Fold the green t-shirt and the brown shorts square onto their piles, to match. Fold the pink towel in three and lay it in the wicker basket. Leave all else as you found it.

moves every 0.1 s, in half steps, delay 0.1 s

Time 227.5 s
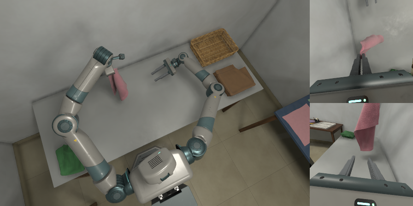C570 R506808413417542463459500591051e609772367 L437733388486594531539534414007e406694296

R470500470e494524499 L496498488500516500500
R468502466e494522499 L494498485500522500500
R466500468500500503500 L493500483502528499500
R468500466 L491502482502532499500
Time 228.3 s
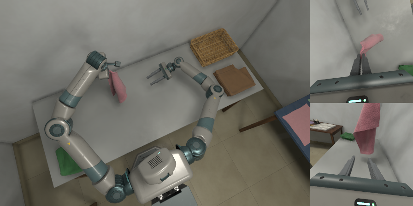C570 R496809404416540462459500591051e610777366 L435734384496594534510534407005e395699291

R466500468 L491514477500542500500e463524487
R466500468498500501500 L491516477500542500500
R469502468498500501500 L492518476499542498500
R469502468500500503503 L491518474499542498490
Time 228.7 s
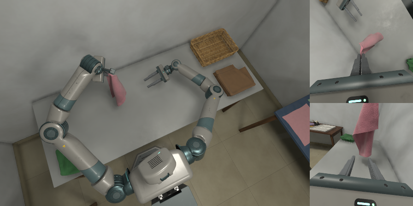C570 R491809400416538462459500591051e609778366 L434737381503594534490534407004e390702289

R469502468500500503500 L491522477499542498500
R469502468498500504500e488508504 L491524477500542500500
R468500466 L491528477500544500500
R468500466500500503500 L491528477500544500500
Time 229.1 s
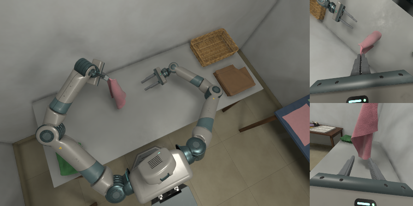C570 R485810394415536462459500591054e608780366 L433741377513594531465534413004e383709287

R468500466500500503500 L491530477500544500500
R469502468500500503500 L489532475500542500500e476536495
R467502469 L491536477500542500500e476536495
R469500468500500503500 L491538477500542500500e479534495
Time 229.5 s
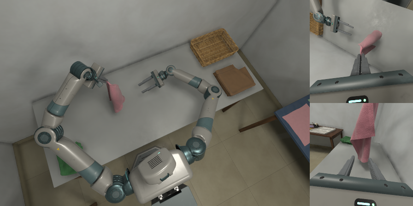C570 R480811389415535461459500591054e607781366 L431747374520594527444534425004e378715286

R468500466 L491540477500542500500e480540500
R469502468500500503500 L491542477500542500500
R469502468498500504500 L493540478500542500500
R469502468498500504503 L492540479499538498500
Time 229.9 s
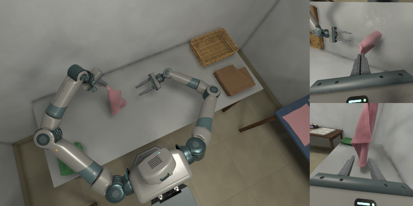C570 R474811384414534461459500591054e605783367 L430754371526594522427534441004e375721285

R469500468 L493536480500534500500
R469500468e480504507 L494532485500528500500
R469502468498500501500e480504507 L495526486500522500500
R470502470500500503500e482504506 L497518490500518500500
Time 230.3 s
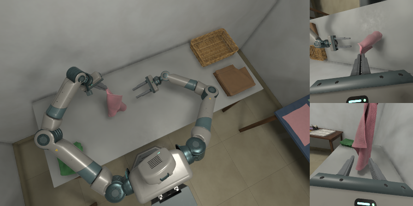C570 R469812380414532461459500591057e604784367 L428760368530594517418534455004e373726285

R478500477e484508505 L498510491
hold
R498498494
hold
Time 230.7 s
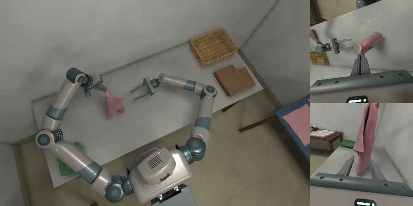C570 R465812376413531461459500591057e602785368 L428763367531594514414534461004e372728285

hold
hold
hold
hold
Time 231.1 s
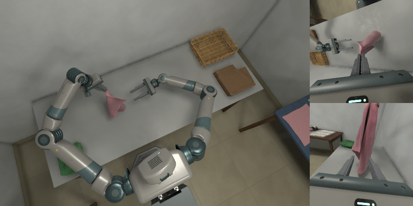C570 R465812376413531461459500591057e602785368 L428762367531594514414534461004e372728285

hold
L500498497
hold
hold
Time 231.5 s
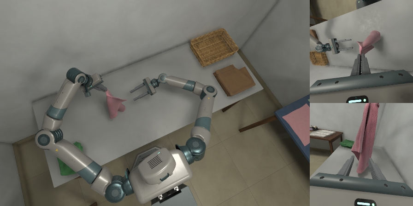C570 R465812376413531461459500591057e602785368 L428763367531594514414534461004e372728285

hold
hold
hold
hold
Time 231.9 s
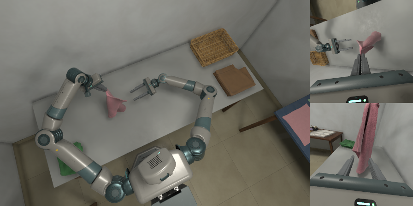C570 R465812376413531461459500591057e602785368 L428763367531594514414534461004e372728285

hold
hold
hold
hold
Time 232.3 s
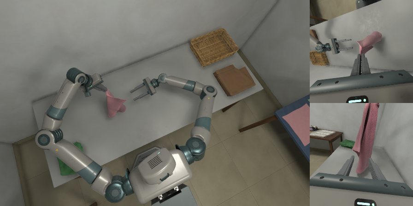C570 R465812376413531461459500591057e602785368 L428763367531594514414534461004e372728285

hold
hold
hold
hold
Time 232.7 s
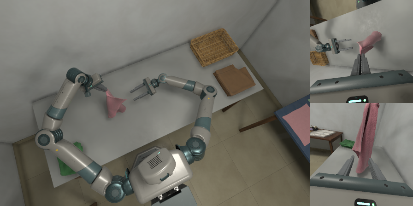C570 R465812376413531461459500591057e602785368 L428763367531594514414534461004e372728285

hold
hold
hold
hold
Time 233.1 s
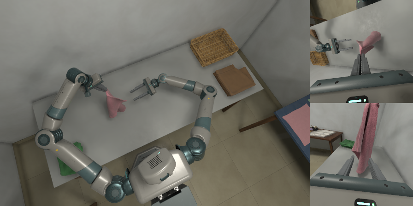C570 R465812376413531461459500591057e602785368 L428763367531594514414534461004e372728285

hold
hold
hold
hold
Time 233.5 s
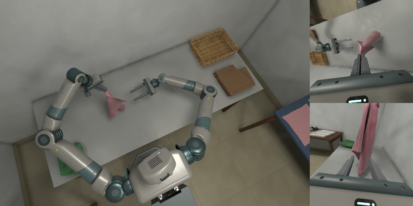C570 R465812376413531461459500591057e602785368 L428763367531594514414534461004e372728285

hold
hold
hold
hold
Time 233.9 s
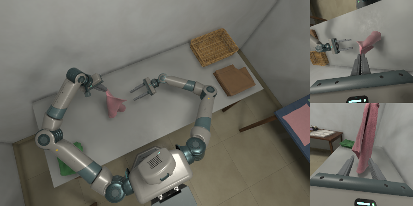C570 R465812376413531461459500591057e602785368 L428763367531594514414534461004e372728285

hold
hold
hold
hold
R493490483498500501489
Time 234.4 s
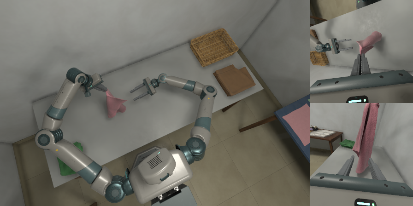C570 R465812376413531461459500591057e602785368 L428763367531594514414534461004e372728285

R485484469498500504479
R479478458
R476478458498500504500
R470486463498500504500
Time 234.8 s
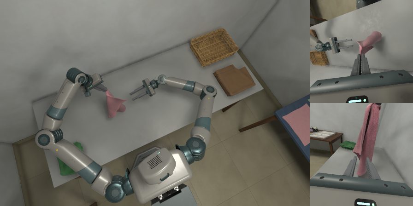C570 R463811372413529461459500591036e602785368 L428763367531594514414534461004e372728285

R462498468
R457508475e461508511
R455512476
R453512477
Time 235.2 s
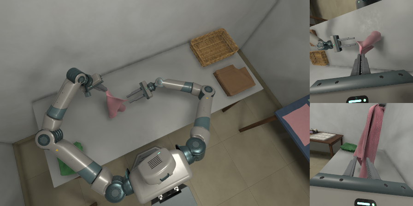C570 R457810367412527460459500591036e596786369 L428763367531594514414534461004e372728285

R456510478
R470506483
hold
hold
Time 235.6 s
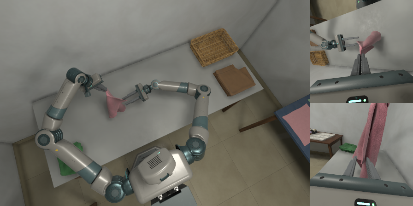C570 R450812363412527460459500591036e592787370 L428763367531594514414534461004e372728285

R500498497500500500481
hold
hold
hold
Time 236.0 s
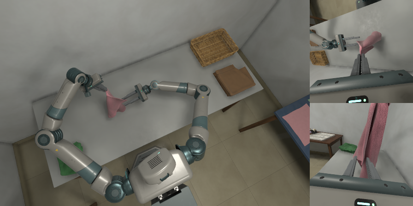C570 R450812363412527460459500591036e591787370 L428763367531594514414534461004e372728285

hold
hold
hold
hold
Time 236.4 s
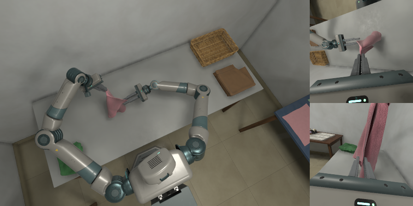C570 R450812363412527460459500591017e591787370 L428763367531594514414534461004e372728285

R500498497500500500483
hold
hold
hold
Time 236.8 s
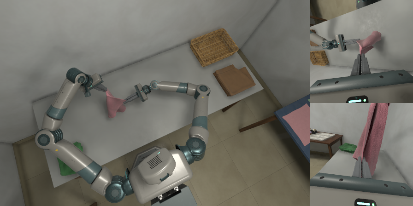C570 R450812363412527460459500591003e591787370 L428763367531594514414534461004e372728285

hold
hold
hold
hold
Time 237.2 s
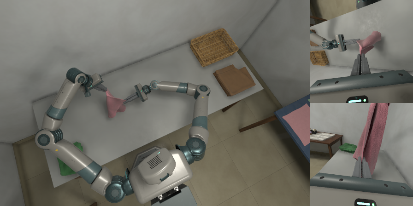C570 R450812363412527460459500591003e591787370 L428763367531594514414534461004e372728285

hold
hold
hold
hold
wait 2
